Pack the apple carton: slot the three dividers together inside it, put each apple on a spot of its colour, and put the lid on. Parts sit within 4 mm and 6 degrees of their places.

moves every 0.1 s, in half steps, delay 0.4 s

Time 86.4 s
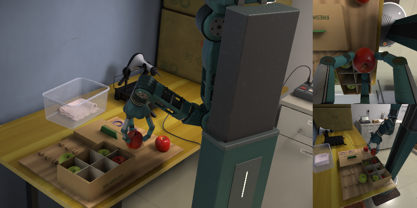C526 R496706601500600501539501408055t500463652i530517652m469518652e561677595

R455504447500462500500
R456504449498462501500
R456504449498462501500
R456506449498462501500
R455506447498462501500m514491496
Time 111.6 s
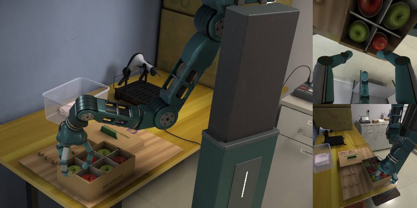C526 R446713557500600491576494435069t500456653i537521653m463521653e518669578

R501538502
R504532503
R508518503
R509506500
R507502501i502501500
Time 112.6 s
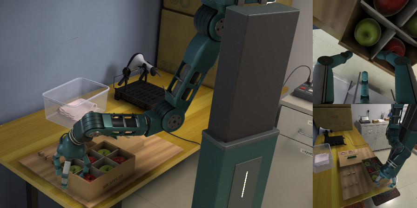C526 R444724557490599495583506444068t500456653i536521653m463521653e524671579

Ri499500500
R500496500
R500502500
hold
hold
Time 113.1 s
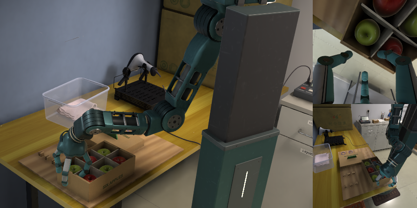C526 R444721557490599495582506444070t500456653i538522653m463521653e524671579

R500494500
R503482501
R517468507498498496500
R537458515495496491500
R562464524494492483500
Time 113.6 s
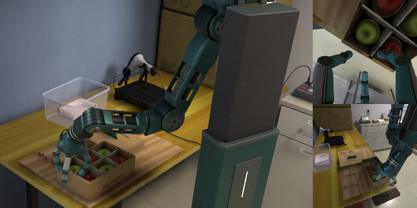C526 R444720557490599495583506444070t500456653i538522653m463521653e524671579

R584476533493490477500
R599494539493488472500
R604504541493486472500
R606512540494486471500
R603512539494488471500
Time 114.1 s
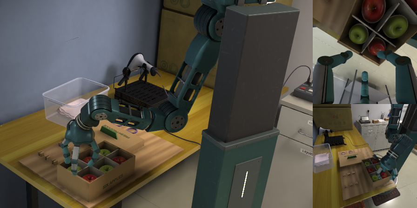C526 R456711561500600490585495448070t500456653i538522653m463521653e529674583

R590512535493490474500
R575512529495490478500
R551518521496492484500
R528526510500496491500
R509534504
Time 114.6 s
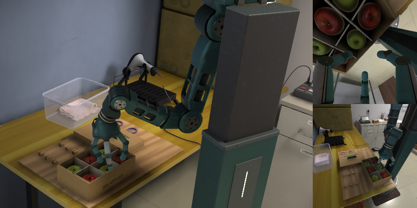C526 R483713571524596486586472458070t500456653i538522653m463521653e543677591

R503538501
R497530499
R492518497
R487508496
R487504496
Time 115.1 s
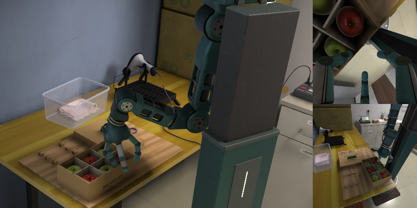C526 R491718574532594486585465462070t500456653i538522653m463521653e548678592

R489502497t500498500
R495500498
R498498501t500497500
R500494500
R500488500
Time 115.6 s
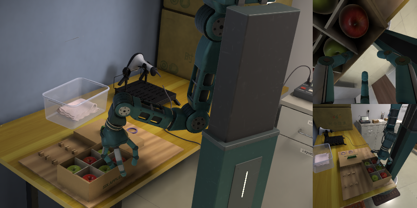C526 R488721573532594486585465461068t500458653i538522653m463521653e547677592

R500484500
R500488500t500501500
R500494500499500498500
R500500500
hold
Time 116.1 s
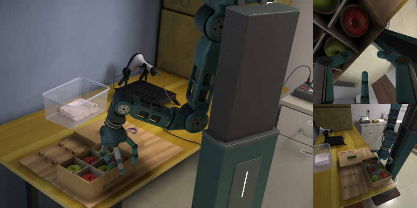C526 R488718573532594486586465461070t500456653i538522653m463521653e546677592

hold
hold
R500492500
R500482504501500502500
R498474517503504505500
R499476534506508508500
